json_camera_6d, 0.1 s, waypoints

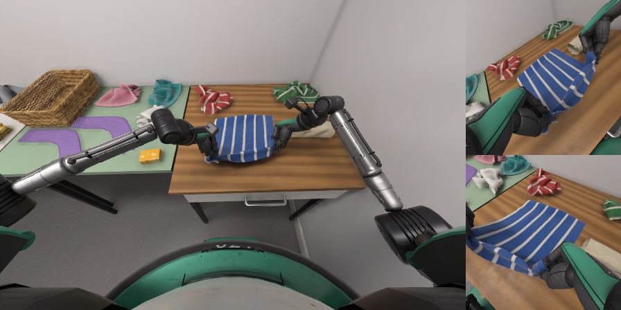R 154 -28 582, -33 83 44, -24 -53 81, 0, tips 13 48 122, 22 51 126, 1 51 128, -13 47 122, -27 49 109. L -69 -3 552, 22 70 68, -25 71 -66, 0, tips 18 -41 124, 22 -54 127, 3 -50 126, -13 -47 121, -28 -49 110. Base. Head 0 52. Camera 1348, 0 -57 -82
{"right": {"position": [0.154, -0.028, 0.582], "rotation": [-0.912, -0.163, -0.377, -0.243, -0.527, 0.815], "gripper": 0.000, "thumb": [0.013, 0.048, 0.122], "index": [0.022, 0.051, 0.126], "middle": [0.001, 0.051, 0.128], "ring": [-0.013, 0.047, 0.122], "little": [-0.027, 0.049, 0.109]}, "left": {"position": [-0.069, -0.003, 0.552], "rotation": [0.943, 0.022, -0.333, -0.249, 0.711, -0.657], "gripper": 0.000, "thumb": [0.018, -0.041, 0.124], "index": [0.022, -0.054, 0.127], "middle": [0.003, -0.050, 0.126], "ring": [-0.013, -0.047, 0.121], "little": [-0.028, -0.049, 0.110]}, "base": [0.000, 0.000, 0.000], "head": [-0.001, 0.899]}

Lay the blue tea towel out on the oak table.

{"right": {"position": [0.155, -0.015, 0.582], "rotation": [-0.899, -0.182, -0.399, -0.241, -0.554, 0.797], "gripper": 0.001, "thumb": [0.021, 0.082, 0.101], "index": [0.018, 0.026, 0.113], "middle": [0.006, 0.035, 0.119], "ring": [-0.013, 0.047, 0.122], "little": [-0.027, 0.050, 0.109]}, "left": {"position": [-0.069, 0.012, 0.553], "rotation": [0.942, 0.022, -0.335, -0.250, 0.713, -0.655], "gripper": 0.000, "thumb": [0.021, -0.078, 0.101], "index": [0.018, -0.027, 0.113], "middle": [0.005, -0.038, 0.119], "ring": [-0.013, -0.048, 0.122], "little": [-0.028, -0.049, 0.110]}, "base": [0.000, 0.000, 0.000], "head": [-0.001, 0.899]}
